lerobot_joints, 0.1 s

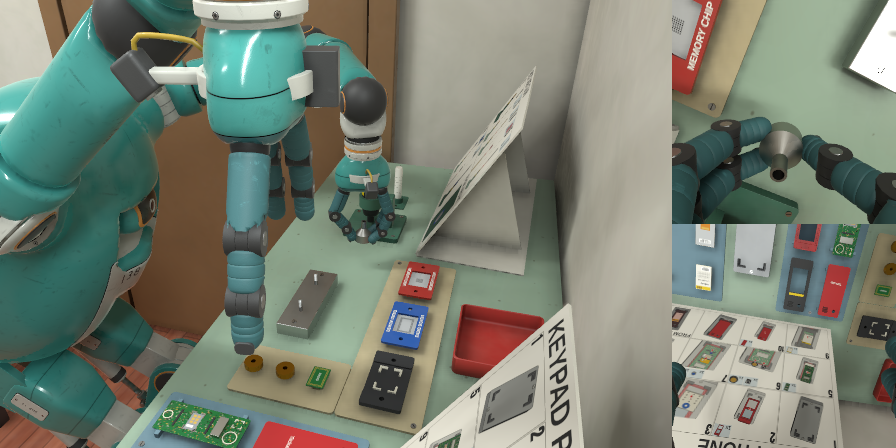R joints 165 35 98 53 52 111 30, 491 -489 357, 0 0 -100, 0 100 0, 126, tips 0 -75 146, 12 74 147, -12 74 147. L joints 133 47 -86 91 104 -86 82, 531 31 70, 0 1 -100, -98 -18 0, 17, tips 0 18 145, 12 -16 146, -12 -16 146. Torso joints 294. Base. Camera 563 -793 552, -8 87 -49, 100 9 -1
{"right_j1.pos": 165.2, "right_j2.pos": 34.7, "right_j3.pos": 98.1, "right_j4.pos": 53.4, "right_j5.pos": 51.6, "right_j6.pos": 110.9, "right_j7.pos": 29.8, "right_grip.pos": 100, "right_thumb_x.pos": 0.0, "right_thumb_y.pos": -74.9, "right_thumb_z.pos": 145.6, "right_index_x.pos": 11.5, "right_index_y.pos": 73.7, "right_index_z.pos": 146.7, "right_middle_x.pos": -11.5, "right_middle_y.pos": 73.6, "right_middle_z.pos": 146.7, "left_j1.pos": 133.0, "left_j2.pos": 47.1, "left_j3.pos": -85.7, "left_j4.pos": 91.1, "left_j5.pos": 104.2, "left_j6.pos": -86.1, "left_j7.pos": 82.3, "left_grip.pos": 14, "left_thumb_x.pos": 0.0, "left_thumb_y.pos": 17.9, "left_thumb_z.pos": 144.6, "left_index_x.pos": 11.5, "left_index_y.pos": -16.2, "left_index_z.pos": 146.1, "left_middle_x.pos": -11.5, "left_middle_y.pos": -16.3, "left_middle_z.pos": 146.1, "t1.pos": 294.4, "forward.pos": 0.0, "left.pos": 0.0, "turn_left.pos": 0.0}

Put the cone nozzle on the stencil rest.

{"right_j1.pos": 165.2, "right_j2.pos": 34.7, "right_j3.pos": 98.1, "right_j4.pos": 53.5, "right_j5.pos": 51.6, "right_j6.pos": 110.9, "right_j7.pos": 29.8, "right_grip.pos": 100, "right_thumb_x.pos": 0.0, "right_thumb_y.pos": -74.9, "right_thumb_z.pos": 145.6, "right_index_x.pos": 11.5, "right_index_y.pos": 73.6, "right_index_z.pos": 146.8, "right_middle_x.pos": -11.5, "right_middle_y.pos": 73.6, "right_middle_z.pos": 146.8, "left_j1.pos": 129.3, "left_j2.pos": 46.5, "left_j3.pos": -86.1, "left_j4.pos": 92.1, "left_j5.pos": 100.9, "left_j6.pos": -83.2, "left_j7.pos": 76.3, "left_grip.pos": 2, "left_thumb_x.pos": 0.0, "left_thumb_y.pos": -7.9, "left_thumb_z.pos": 131.7, "left_index_x.pos": 11.5, "left_index_y.pos": 4.9, "left_index_z.pos": 137.0, "left_middle_x.pos": -11.5, "left_middle_y.pos": 5.7, "left_middle_z.pos": 136.5, "t1.pos": 294.5, "forward.pos": -0.1, "left.pos": 0.1, "turn_left.pos": 0.0}
